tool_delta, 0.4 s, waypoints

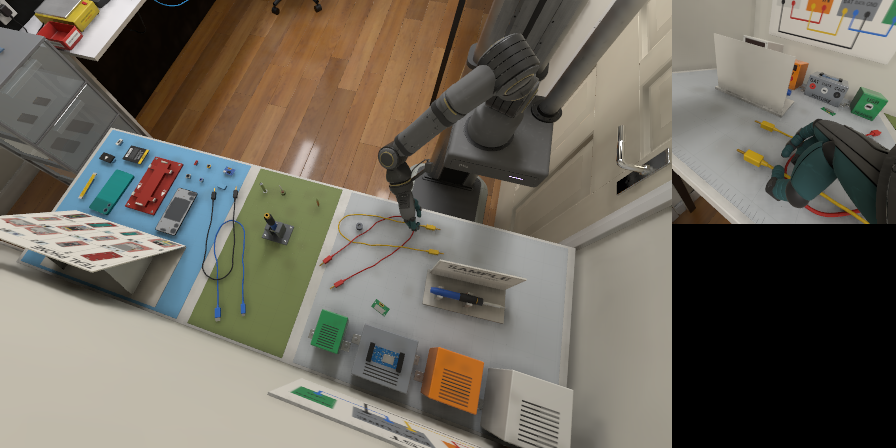R 185 872 360, 50 86 -11, -22 0 -98, 7, tips 15 25 90, 15 53 92, 5 37 63. Base. Camera 900, -6 92 38, 100 7 0

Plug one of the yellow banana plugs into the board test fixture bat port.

R500505526500500500493t500502500i500497500m500500498 B500500500
